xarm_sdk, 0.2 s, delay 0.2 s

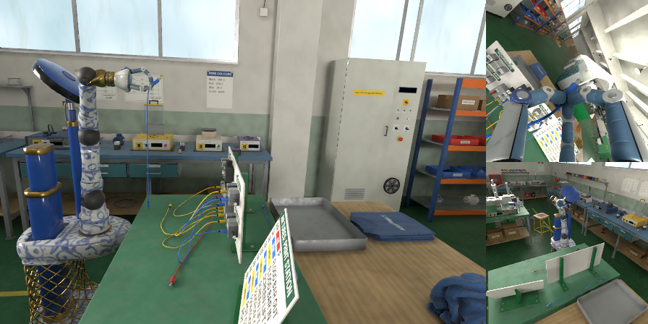R 404 -197 647, 100 8 -6, 10 -86 50, 4, tips 0 -10 133, 9 5 131, -8 6 133. Base. Camera 594 -1508 647, 15 96 -24, 99 -14 4
arm.set_servo_cartesian([404.4, -196.9, 647.0, 97.1, -59.7, 88.2])
arm.set_gripper_position(26)
arm.move_thumb(0.0, -10.2, 132.8)
arm.move_index(8.6, 4.9, 130.7)
arm.move_middle(-8.2, 6.1, 133.2)
base.move(0.0, 0.0, 0.0)

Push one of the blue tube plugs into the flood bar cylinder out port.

arm.set_servo_cartesian([417.4, -263.1, 645.6, 94.3, -59.3, 75.9])
arm.set_gripper_position(0)
arm.move_thumb(0.0, -7.8, 131.1)
arm.move_index(7.9, 4.2, 130.8)
arm.move_middle(-4.3, 3.0, 130.2)
base.move(0.0, -0.2, 0.0)
